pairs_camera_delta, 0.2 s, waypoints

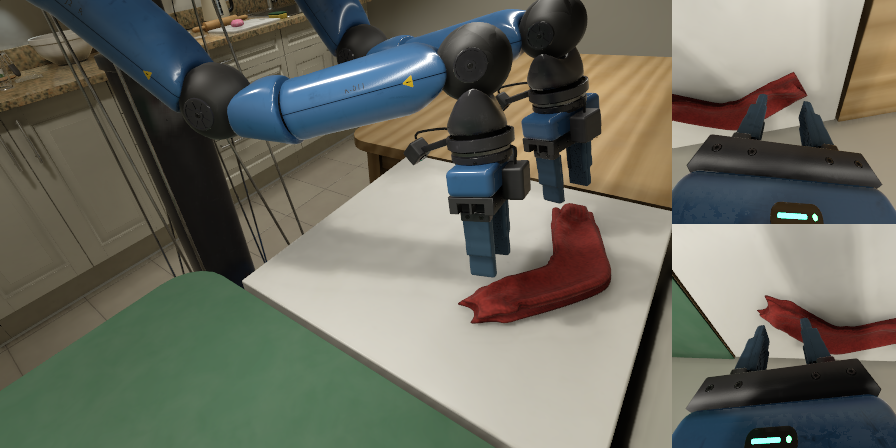R 189 38 482, 22 91 35, 59 -41 70, 46. L 344 -58 585, 34 83 44, 84 -48 26, 46. Base. Camera 1199, -12 -81 -57

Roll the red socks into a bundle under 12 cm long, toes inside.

R: position x=-4 y=-3 z=-2 rotation rx=+7.2 ry=+20.0 rz=+9.9 | L: position x=+0 y=-5 z=+0 rotation rx=-5.9 ry=-20.5 rz=-8.5
